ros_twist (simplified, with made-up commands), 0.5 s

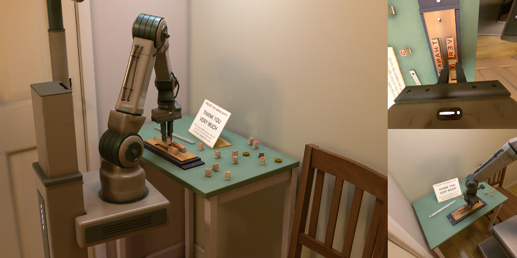R 349 279 78, 0 0 -100, -99 -14 0, 15. Base. Camera -496 -1549 843, 44 83 -34, 88 -47 0

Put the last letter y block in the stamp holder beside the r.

twist: {linear: {x: 0.001, y: -0.002, z: -0.038}, angular: {x: -0.01, y: -0.02, z: 0.03}}
gripper: {position: 0.012}
cmd_vel: {linear: {x: 0.000, y: 0.000}, angular: {z: 0.000}}
